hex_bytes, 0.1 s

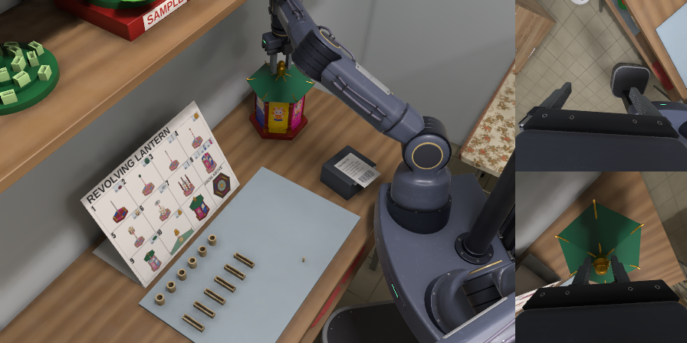R 83 1029 1307, 0 100 1, 92 0 40, 37. L 199 883 222, 0 100 0, -15 0 99, 110. Base. Camera 1257, 1 76 65, 100 -1 0

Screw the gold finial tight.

7FF7FE7CE800800800AA4800800800800800800000800800800
